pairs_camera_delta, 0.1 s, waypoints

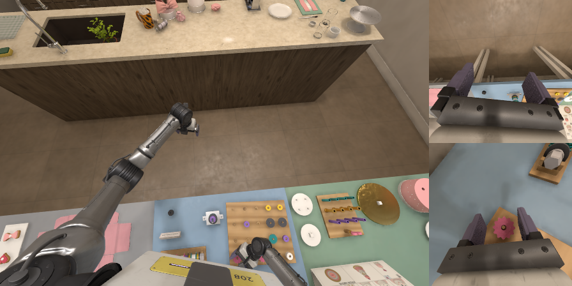R 119 611 769, -60 71 37, -66 -70 27, 61. L -142 -64 808, 0 36 93, 99 14 -5, 94. Base. Camera 1002, 0 -36 -93

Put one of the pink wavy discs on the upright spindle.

R: position x=-1 y=+7 z=+19 | L: position x=-1 y=+0 z=+0 | base forward=+0 left=+0 turn_left=+0.0
